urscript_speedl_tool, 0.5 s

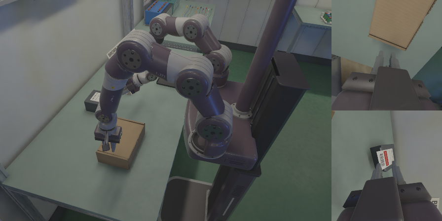R -225 760 966, -85 53 -8, -53 -84 12, 30. L -186 738 558, -6 100 7, 99 7 -7, 20. Base. Camera 1679, 4 68 74, 100 -6 0

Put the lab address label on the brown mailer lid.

speedl(in_tool([-0.022, -0.076, 0.057, -0.62, -0.01, -0.18]), a=5) # right
rq_move(174) # right
speedl(in_tool([0.000, 0.000, 0.000, 0.00, 0.00, 0.00]), a=5) # left
rq_move(200) # left
set_base([0.000, 0.000, 0.000])
